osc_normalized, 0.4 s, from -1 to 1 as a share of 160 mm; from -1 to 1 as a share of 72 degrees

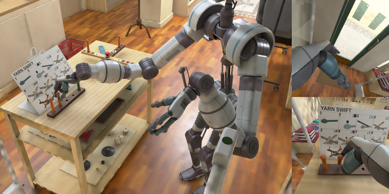R 930 -361 94, 43 14 -89, 40 -92 4, 16, tips 21 32 153, 23 82 155, 8 54 93. L 620 341 382, 70 -44 -57, -47 -87 10, 119, tips 21 14 152, 30 -130 154, 6 -130 154. Base. Camera 1030 1157 1182, -33 -72 -61, -91 41 1

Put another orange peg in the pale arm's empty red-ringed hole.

[0.000, 0.000, 0.000, 0.000, 0.000, 0.000, 0.89, 0.002, 0.028, 0.000, 0.005, -0.050, 0.001, 0.000, 0.000, 0.000, 0.000, 0.000, 0.000, 0.000, 0.000, 0.000, -1.00, 0.000, 0.000, 0.000, 0.000, 0.000, 0.000, 0.000, 0.000, 0.000, 0.000, 0.000, 0.000]
